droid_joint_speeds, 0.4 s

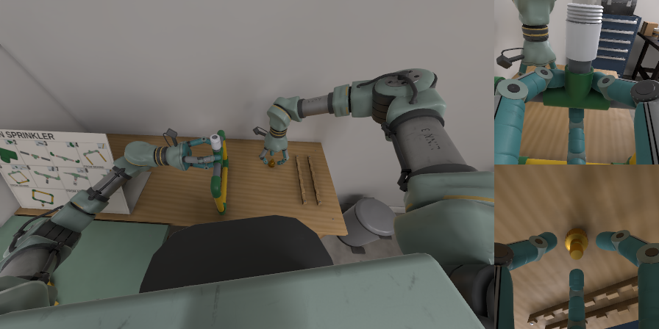R joints 95 28 -120 89 -105 73 -72, 536 -172 46, 0 0 -100, 34 -94 0, 48, tips 0 -32 147, 28 16 147, -27 16 147. L joints 38 42 -46 100 -61 63 -151, 449 45 202, -7 -100 -4, -83 3 56, 29, tips 0 23 146, 20 -7 146, -20 -12 145. Torso joints 376. Base. Head -7 53. Camera 100 -8 603, 60 -7 -80, -12 -99 0

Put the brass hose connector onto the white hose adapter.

[-0.10, -0.02, -0.01, -0.06, -0.03, -0.06, 0.02, 0.67, 0.000, 0.000, 0.000, 0.000, 0.000, 0.000, 0.000, 0.000, 0.000, 0.00, 0.00, 0.00, 0.00, 0.00, 0.00, 0.00, 0.90, 0.000, 0.000, 0.000, 0.000, 0.000, 0.000, 0.000, 0.000, 0.000, 0.000, 0.000, 0.000, 0.000, 0.00, 0.00]
